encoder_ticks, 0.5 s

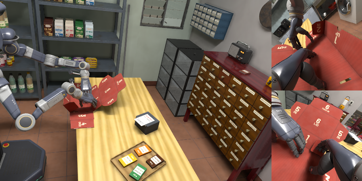R joints 35 48 -66 89 35 -64 35, 587 -82 861, 5 27 -96, 99 13 9, 64, tips 15 7 124, 21 86 125, 4 87 126, -13 87 121, -27 90 109. L joints 21 62 -63 58 84 -75 -61, 566 43 835, 1 -2 -100, -6 100 -2, 96, tips 15 9 123, 21 -106 124, 4 -106 125, -13 -107 122, -28 -104 102. Torso joints 530. Base. Camera 506 -1276 1727, 28 81 -51, 96 -24 15
2444,2599,1301,3056,2451,1325,2450,64,15,7,124,21,86,125,4,87,126,-13,87,121,-27,90,109,2283,2751,1334,2710,3008,1198,1353,96,15,9,123,21,-106,124,4,-106,125,-13,-107,122,-28,-104,102,530,0,0,2048

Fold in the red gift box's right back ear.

2484,2633,1315,3153,2467,1273,2441,65,15,7,124,21,86,125,4,87,126,-13,87,121,-27,89,109,2271,2752,1322,2696,2997,1195,1358,96,16,8,123,21,-106,124,4,-106,126,-13,-107,122,-28,-104,102,529,0,0,2048
